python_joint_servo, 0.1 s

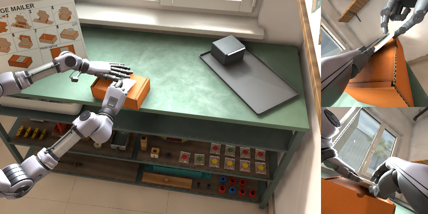R joints 32 -4 75 71 -32 -57, 746 -70 903, 66 56 -50, 52 14 84, 12, tips 15 34 124, 22 60 125, 5 61 124, -12 42 58, -28 39 52. L joints 57 -12 35 28 -42 -37, 781 37 825, 27 -25 -93, -79 49 -36, 26, tips 56 -104 74, 30 -139 103, 5 -152 104, -20 -144 98, -44 -122 85. Torso joints 357. Base. Camera 302 -908 1866, 41 51 -76, 77 -64 -2
right.servo_j([0.563, -0.072, 1.303, 1.241, -0.566, -0.990])
right.gripper.move(0.012)
right.move_thumb(0.015, 0.034, 0.124)
right.move_index(0.022, 0.060, 0.125)
right.move_middle(0.005, 0.061, 0.124)
right.move_ring(-0.012, 0.042, 0.058)
right.move_little(-0.028, 0.039, 0.052)
left.servo_j([0.988, -0.204, 0.617, 0.485, -0.738, -0.642])
left.gripper.move(0.026)
left.move_thumb(0.056, -0.104, 0.074)
left.move_index(0.030, -0.139, 0.103)
left.move_middle(0.005, -0.152, 0.104)
left.move_ring(-0.020, -0.144, 0.098)
left.move_little(-0.044, -0.122, 0.085)
torso.move(0.357)
base.move(0.000, 0.000, 0.000)

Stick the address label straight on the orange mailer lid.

right.servo_j([0.510, -0.048, 1.427, 1.167, -0.601, -0.873])
right.gripper.move(0.019)
right.move_thumb(0.016, 0.028, 0.124)
right.move_index(0.022, 0.063, 0.125)
right.move_middle(0.005, 0.062, 0.125)
right.move_ring(-0.012, 0.041, 0.064)
right.move_little(-0.027, 0.037, 0.058)
left.servo_j([0.994, -0.206, 0.599, 0.464, -0.743, -0.625])
left.gripper.move(0.024)
left.move_thumb(0.056, -0.103, 0.074)
left.move_index(0.029, -0.134, 0.107)
left.move_middle(0.005, -0.154, 0.100)
left.move_little(-0.044, -0.122, 0.086)
